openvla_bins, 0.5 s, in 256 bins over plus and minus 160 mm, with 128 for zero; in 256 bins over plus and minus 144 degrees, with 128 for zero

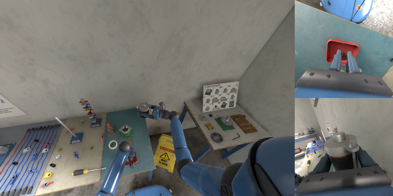R -25 92 804, -94 -17 29, 33 -67 67, 75. L -138 463 803, 0 71 71, -95 22 -23, 19. Base. Camera 939, 0 -71 -70

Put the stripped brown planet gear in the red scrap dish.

128 128 128 128 128 128 177 128 131 132 128 128 128 0 128 128 128
